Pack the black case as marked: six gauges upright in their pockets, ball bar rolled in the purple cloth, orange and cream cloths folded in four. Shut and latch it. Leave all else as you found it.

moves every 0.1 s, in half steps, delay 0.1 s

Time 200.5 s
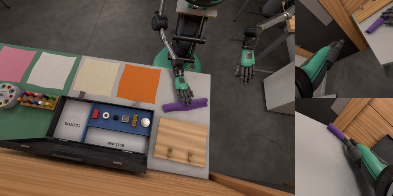C569 R560730340504585448518448416030t555603575i527645595m505653602r482645597l460623585e524698464 L635696369500600491498509600030t556396575i527357597m504347602r482355597l460377585e708642443

hold
R500502498i501497504
R502502496
R502502492
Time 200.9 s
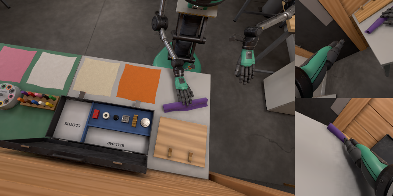C569 R560731339504585448518448416031t555603575i527645595m505653602r482645597l460623585e524698464 L635696369500600491498509600030t556396575i527357597m504347602r482355597l460377585e708642443

R502502488i500496505
R502502486
R502502484i500496504
R502504482
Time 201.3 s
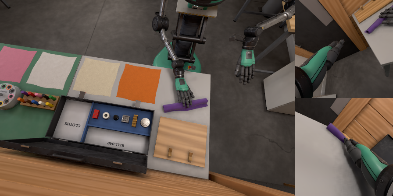C569 R560731337504585448518448416030t555603575i527644597m505653602r482645597l460623585e525697461 L636696369500600491498509600030t556396575i527357597m504347602r482355597l460377585e708642443

R502504482
R504502482
R502502482
R502502482
